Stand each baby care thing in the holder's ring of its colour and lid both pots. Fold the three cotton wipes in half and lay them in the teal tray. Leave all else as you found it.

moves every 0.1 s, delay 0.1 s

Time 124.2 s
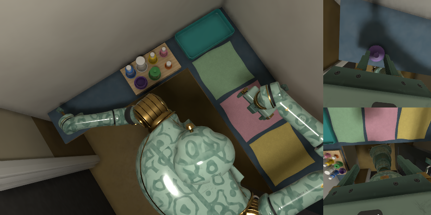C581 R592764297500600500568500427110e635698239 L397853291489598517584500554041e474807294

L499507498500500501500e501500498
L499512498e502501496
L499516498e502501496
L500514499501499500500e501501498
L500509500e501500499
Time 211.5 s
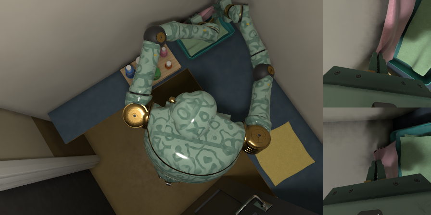C581 R574826439462572558539570440004e617790338 L539826415463572558539569439004e498753364

hold
hold
hold
hold
R500499498499500499500 L500500499500500500500
R501500497498500499500 L501501498499500499500
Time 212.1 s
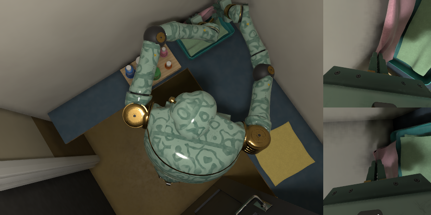C581 R574826439463572558539569439004e617790338 L539826415463572558539569439004e498753364

R502503496497500498500 L502503496497500498500
R503505495496500497500 L502505494496500498500
R503508495495500496500 L502508495495500497500
R502510495494500496500 L502511495495500496500
R502512494494500496500 L503513494495500496500
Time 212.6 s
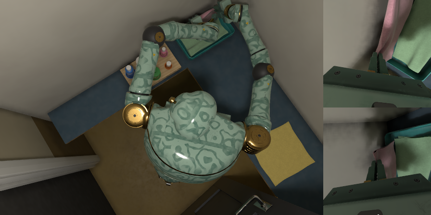C581 R576829437466578553542563435004e616788338 L540829413466578553542563435004e496754364

R504513493494500497500 L504514493495500497500
R506513491495500497500 L505513492495500497500
R506512490496500497500 L506512490495501497500
R506511490496500497500 L505511490495500497500
R506511490496500497500 L505511490496500497500
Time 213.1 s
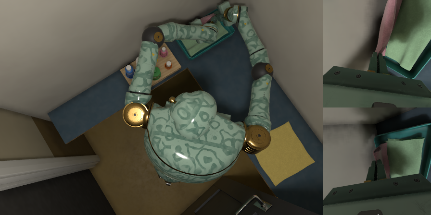C581 R579837432472585545546553429004e616789338 L543837409471585545545553429004e496759366

R505511490496500497500 L506511490496500497500
R506511490496500498500 L506511490496500497500
R506511490495500498500 L506511490496500497500
R506511489495500497500 L506511489495500497500
R506510489496500497500 L506511489495500497500
